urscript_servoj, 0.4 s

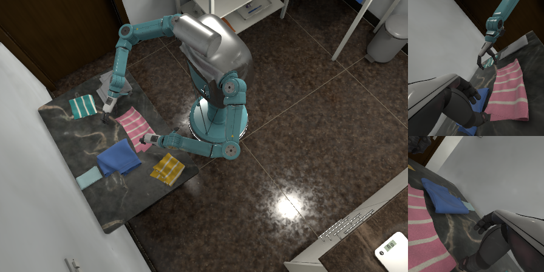R joints 83 42 -88 88 38 -30 45, 673 -154 815, 30 14 -94, 84 43 33, 69, tips 15 5 125, 21 89 126, 4 89 126. L joints 62 48 -56 106 66 -42 -1, 575 125 852, 22 -25 -94, -62 71 -33, 31, tips 15 -24 125, 21 -69 126, 4 -70 125. Torso joints 207. Base. Camera 637 798 2409, -19 -31 -93, -81 58 -3
servoj([1.4538, 0.7319, -1.5323, 1.5408, 0.6670, -0.5179, 0.7886]) # right
rq_move(71) # right
set_thumb([0.015, 0.005, 0.125]) # right
set_index([0.021, 0.089, 0.126]) # right
set_middle([0.004, 0.089, 0.126]) # right
servoj([1.0870, 0.8359, -0.9841, 1.8511, 1.1536, -0.7283, -0.0132]) # left
rq_move(174) # left
set_thumb([0.015, -0.024, 0.125]) # left
set_index([0.021, -0.069, 0.126]) # left
set_middle([0.004, -0.070, 0.125]) # left
set_torso([0.207])
set_base([0.000, 0.000, 0.0000])

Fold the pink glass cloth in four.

servoj([1.6648, 0.6991, -1.7515, 1.5023, 1.2256, -0.4313, 0.3129]) # right
rq_move(70) # right
servoj([1.0985, 0.8664, -0.9812, 1.7992, 1.3214, -0.7131, -0.1952]) # left
